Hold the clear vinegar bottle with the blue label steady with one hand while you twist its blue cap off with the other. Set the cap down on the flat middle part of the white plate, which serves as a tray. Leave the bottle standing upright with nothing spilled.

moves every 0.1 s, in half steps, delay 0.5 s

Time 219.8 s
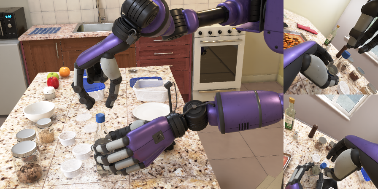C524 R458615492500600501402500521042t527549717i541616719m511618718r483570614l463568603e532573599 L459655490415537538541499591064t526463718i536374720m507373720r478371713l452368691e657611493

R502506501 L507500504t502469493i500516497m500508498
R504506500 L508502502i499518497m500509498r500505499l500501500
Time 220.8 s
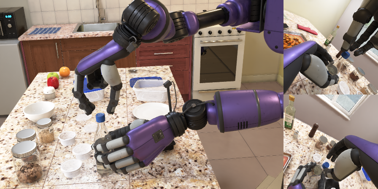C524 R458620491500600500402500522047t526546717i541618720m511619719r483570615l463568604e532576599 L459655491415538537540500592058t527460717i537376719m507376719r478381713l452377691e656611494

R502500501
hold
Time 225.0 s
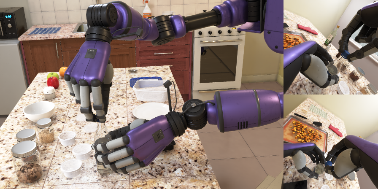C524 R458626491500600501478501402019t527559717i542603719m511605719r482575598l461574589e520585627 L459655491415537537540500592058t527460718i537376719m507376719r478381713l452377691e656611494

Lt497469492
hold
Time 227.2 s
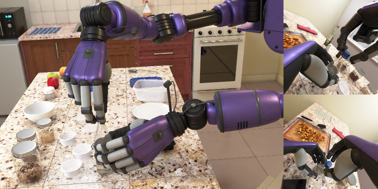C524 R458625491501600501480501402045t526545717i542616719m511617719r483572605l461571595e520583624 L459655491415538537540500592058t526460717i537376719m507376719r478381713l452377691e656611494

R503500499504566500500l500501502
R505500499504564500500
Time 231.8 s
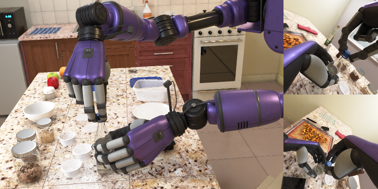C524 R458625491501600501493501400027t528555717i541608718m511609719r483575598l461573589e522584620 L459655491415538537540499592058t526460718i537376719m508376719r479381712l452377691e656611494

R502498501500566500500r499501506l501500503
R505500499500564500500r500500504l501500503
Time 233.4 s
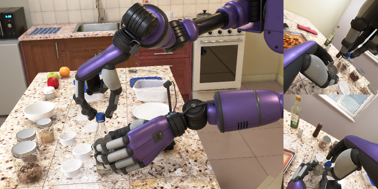C524 R458624490501600498401501517030t527554717i541610719m511610719r482571614l463568603e532586601 L459655490415537537540500592058t526460718i537376719m508376719r479381713l452377691e656611494

R503500502501496498500i499492497r500500495l502501496
R503498502500488500500t501517495r500500495l501501496
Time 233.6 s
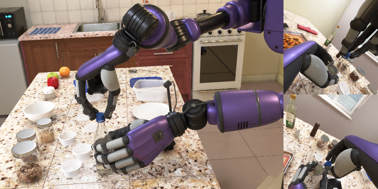C524 R458624491500600499402500521024t526557718i542606720m511608719r483571615l463568604e533585598 L459655490415538537540500592058t526460718i537376719m508376719r479381713l452377691e656611494

R502498504499476502500r500501495l501501496
R500498504498458499500t501519494i498491497m499490496r500501495l500501496
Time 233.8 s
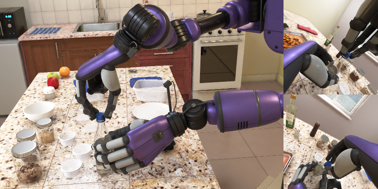C524 R458624491500600499402500521023t527557717i541606719m511606719r483571615l463568603e534585597 L459655490415538537540500592058t526460717i537376719m508376719r479380712l452377691e656611494

R501498503498444499500t502522493i498490496m499489495r499501495l500501496
R500498504498436499500t502525492i498488496m499488495r499501495l500501496e475516553
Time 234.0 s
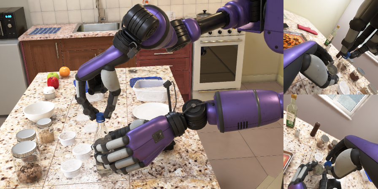C524 R458624491501600500402501520021t527558717i541605719m511606718r483571611l463569600e534585597 L459655490415538537540500592058t526460717i537376719m508376719r479380712l452377691e656611494

R500498504497432498500t502526491m500487495r499501496l500501496
R500496504495432497500r500502497l500501497
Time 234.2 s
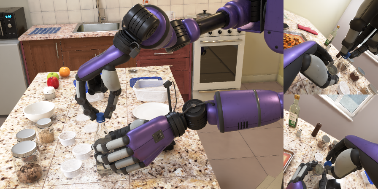C524 R458624490500600500401500514021t527558717i542605719m511606718r483571607l463570597e533585598 L459655490415538537540500592058t526460717i537376719m508376719r479380712l452377691e656611494

R500498504495432497500i497488496r500502498l500502498
R500498504495434497500r499503498
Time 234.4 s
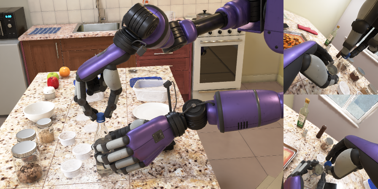C524 R458624491500600501400500496021t527558716i542605719m511605718r483571604l463571594e530588604 L459655490415538537540500592058t526460717i537376719m508376719r479380712l452377691e656611494

R498496503495434497500
R499498502494434499500
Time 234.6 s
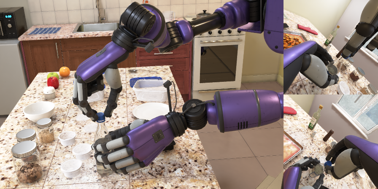C524 R458624491499600502404500472020t527559716i542605718m510605718r483572601l462571591e527590611 L459655490415538537540500592058t526460717i537376719m508376719r479380712l452377691e656611494

R499496502494436499500
R500498504494440499500
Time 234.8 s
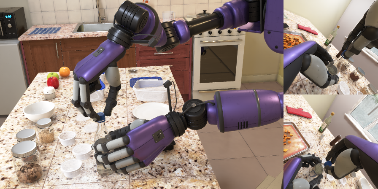C524 R458624491500600502415501448020t527559716i542605718m511605718r483573599l462572590e524591618 L459655491415538537540500592058t526460717i537376719m508376719r479380712l452377691e656611494

R501498503495442497500
R502498501497454498500
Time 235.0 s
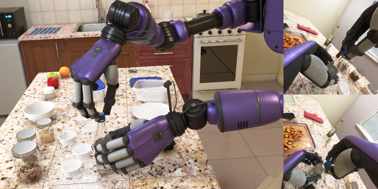C524 R458624491500600503431502428020t527559716i541605718m511605718r482574598l461574589e522592623 L459655491415538537540500592058t526460717i537376719m508376719r479380712l452377691e656611494

R503498499496470500500
R503498502497486501500
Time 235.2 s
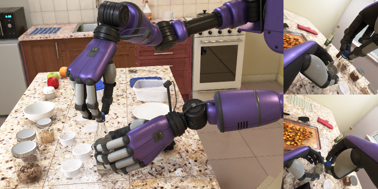C524 R458624491500600502452502412020t527559716i541605718m511605718r482575598l461574589e522592624 L459655491415538537540500592058t526460717i537376719m508376719r479380712l452377691e656611494

hold
hold
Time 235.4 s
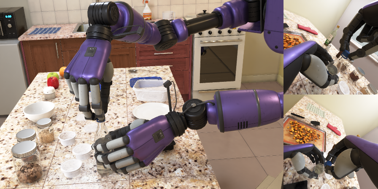C524 R458624492500600502474502403020t527559716i541605718m511605718r482575598l461574589e522590623 L459655491415538537540500592058t526460717i537376719m508376719r479380712l452377691e656611494

hold
hold
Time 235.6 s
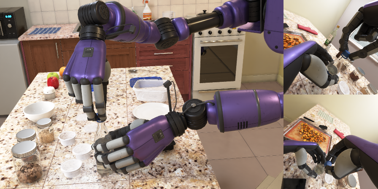C524 R458624491501600501491501400020t527559716i541605718m511605719r482575598l461574589e523587619 L459655491415538537540500592058t526460717i537376719m508376719r479380712l452377691e656611494

hold
hold
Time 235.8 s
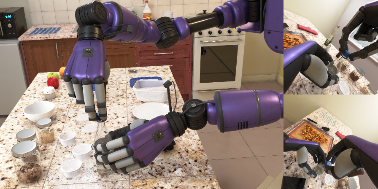C524 R458624491501600501495501400020t527559716i541605718m511605719r482575598l461574589e523586618 L459655491415538537540500592058t526460717i537376719m508376719r479380712l452377691e656611494

R502500501
hold
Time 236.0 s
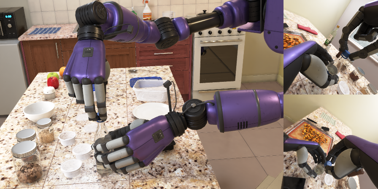C524 R458624491501600500494500400020t527559716i541605718m511605719r482575598l461574589e523587618 L459655491415538537540500592058t526460717i537376719m508376719r479380712l452377691e656611494

hold
hold
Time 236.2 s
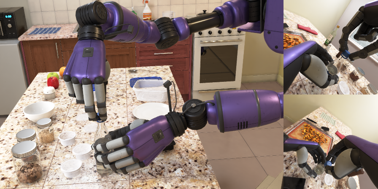C524 R458624491501600500494500400020t527559716i541605718m511605719r482575598l461574589e523587618 L459655491415537537540500592058t526460717i537376719m508376719r479380712l452377691e656611494

R502496501
R502492501
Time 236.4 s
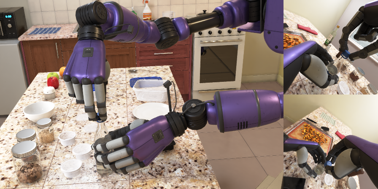C524 R458624491501600500494500400020t527559716i541605718m511605719r482575598l461574589e523587618 L459655491415537537540500592058t526460717i537376719m508376719r479380712l452377691e656611494

R503488502
R503484502
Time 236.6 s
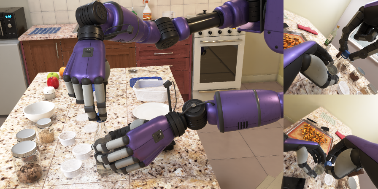C524 R458624491501600500494500400020t527559716i541605718m511605719r482575598l461574589e523587618 L459655491415537537540500592058t526460717i537376719m508376719r479380712l452377691e656611494

R502484501
R502486501
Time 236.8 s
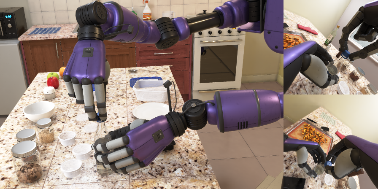C524 R458624491501600500494500400020t527559716i541605718m511605719r482575598l461574589e523587618 L459655491415537537540500592058t526460717i537376719m508376719r479380712l452377691e656611494

hold
hold
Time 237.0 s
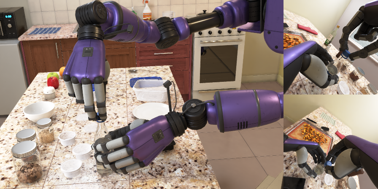C524 R458624491501600501494501400020t527559716i541605718m511605719r482575598l461574589e523586618 L459655491415537537540499592058t526460717i537376719m508376719r479380712l452377691e656611494

hold
L507498504
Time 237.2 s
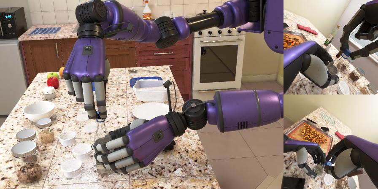C524 R458622491501600500494500400020t527559716i541605718m511605719r482575598l461574589e523586618 L459655491415538537540500592058t526460717i537376719m508376719r479380712l452377691e656611494

Lt499470493i499518496
hold
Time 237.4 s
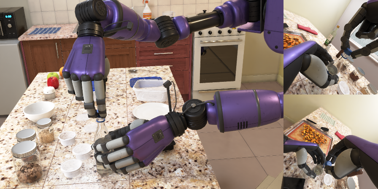C524 R458621491501600500494500400020t527559716i541605718m511605719r482575598l461574589e523585617 L459655491415538537540500592058t526460717i537376719m508376719r479380712l452377691e656611494

hold
L509498505
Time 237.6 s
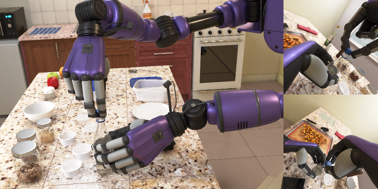C524 R458621491501600500494500400020t527559716i541605718m511605719r482575598l461574589e523585617 L459655491415538537540500592058t526460717i537376719m508376719r479380712l452377691e656611494

R503496502
hold
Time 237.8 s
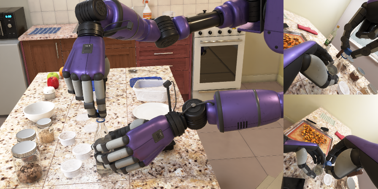C524 R458621491501600500494500400020t527559716i541605718m511605719r482575598l461574589e523585617 L459655491415538537540500592058t526460717i537376719m508376719r478380712l452377691e656611494

hold
Rr500501499 L508498502
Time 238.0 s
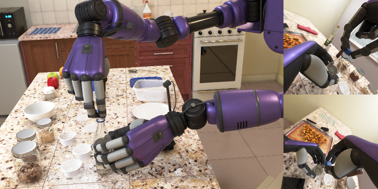C524 R458621491501600500494501400020t527559716i541605718m511605719r482575598l461574589e523585617 L459655491415538537540500592058t526460717i537376719m508376719r478380712l452377691e656611494

R503494502r501501499 Lt500485497i499509498m500504498r500502500
R505490503 Lt499500500i500501500m500501500r500500501
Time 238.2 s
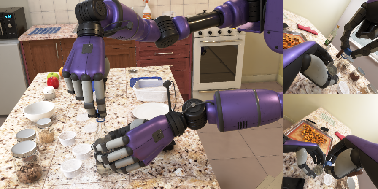C524 R458621491501600500494500400020t527559716i541605718m511605719r482575598l461574589e523585617 L459655491415538537540500592058t526460717i537376719m508376719r478380712l452377691e656611494

R506482509 Lt500501500i500499500m500499500r500498500l500498500
R508474517 Lt500502500i500497500m500497500r500497500l500497500
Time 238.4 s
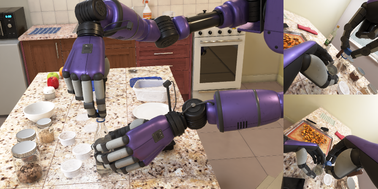C524 R458621491501600500494500400020t527559716i541605718m511605719r482575598l461574589e523585617 L459655491415538537540500592058t526460717i537376719m508376719r478380712l452377691e656611494

R512470526 Lt500503500i500497500m500496500r500496499l500495500
R518472539 Lt500507500i500493500m500493500r500489500l500488500
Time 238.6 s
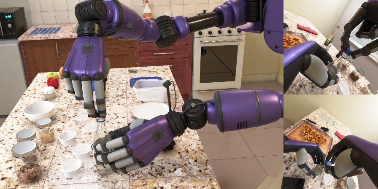C524 R458621491501600500494500400020t527559716i541605718m511605719r482575598l461574589e523585617 L459655491415538537540500592058t526460717i537376719m508376719r478380712l452377691e656611494

R523476551t501525492m499486494r499500500 L511500502t500515500i500486500m500486500r500482500l500481500
R527480563 L516502500t500516500i500485500m500485500r500481500l500481500
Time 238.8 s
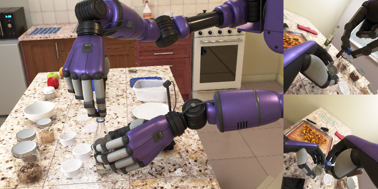C524 R458620491501600500494500400020t527559716i541605718m511605719r483575598l461574589e523585617 L459655490415538537540500592061t526462717i537375720m508375719r478380713l452377691e656611494

R531484573 L523498497i500490500r500488500
R534486579 L529492492
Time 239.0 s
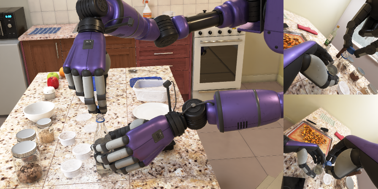C524 R458617493500600500494500400020t527559716i541605718m511605719r483575598l461574589e523584619 L459655491415538537540500592064t526463717i537373720m507373719r478377713l452375691e656611494

R535490585 L534486490
R537494593e494512552 L539484486
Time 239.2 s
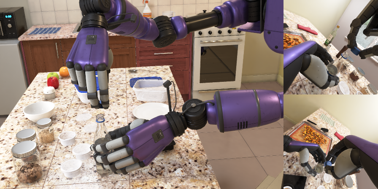C524 R461615498499600500494500400020t527559716i541605718m511605719r483575598l461574589e521586623 L459655490415538537540500592073t526468717i537368720m507368720r478370713l452366691e656611494

R538496596 L542482485
R540498599504498493500 L543480486e521496461
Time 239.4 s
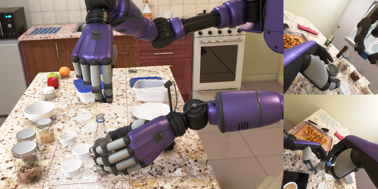C524 R463613505498600499493499400020t527559716i541605718m511605719r483575598l461574589e519589631 L460655490415538536539500592096t526479718i537357720m507357719r478357713l452352691e657611493

R542502600 L545482488e522494460
R541506602 L543482484e523494462
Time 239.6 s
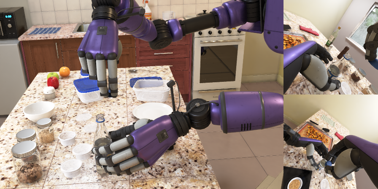C524 R467611513498600499493499400020t527559716i541605718m511605719r483575598l461574589e518593640 L463654488415538536538500592100t526482717i537355720m507355719r478355713l452351691e660613488

R539512601 L539484486e521496469
R540518599 L535484489e517494475
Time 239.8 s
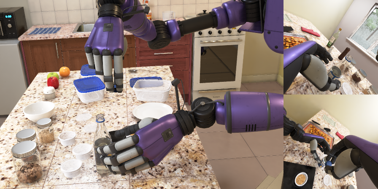C524 R471611523497600498493498400020t527559716i541605718m511605719r483575598l461574589e517596650 L467652486414538535538500593100t526482717i537355720m507355719r478354713l452351691e664614482

R540524599 L527486493e509494485
R539530598 L519490495e501494494
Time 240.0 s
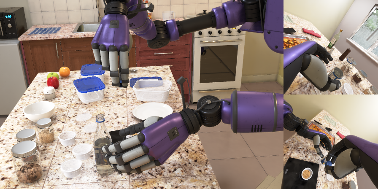C524 R476611533497600498493498400020t527559716i541605718m511605719r483575598l461574589e516598661 L472650485414538535538500593100t526482717i537355720m507355719r478354713l452351691e668615476

R537540597 L512496500e493494503
R535548593
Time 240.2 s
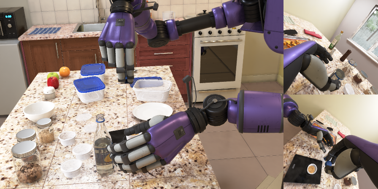C524 R481612544497600498494498400020t527559716i541605718m511605719r483575598l461574589e517601673 L477648482414538535538500593100t526482717i537355720m507355719r478354713l452351691e672615470

R534556586
R530560574
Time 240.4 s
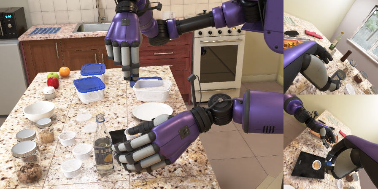C524 R485614554497600498494498400020t526559716i541605718m511605719r483575598l461574589e519602684 L480647481415538536538500592100t526482717i537355720m507355719r478354713l452351691e675615466

R525562567503500495500 L503496502
R521566562
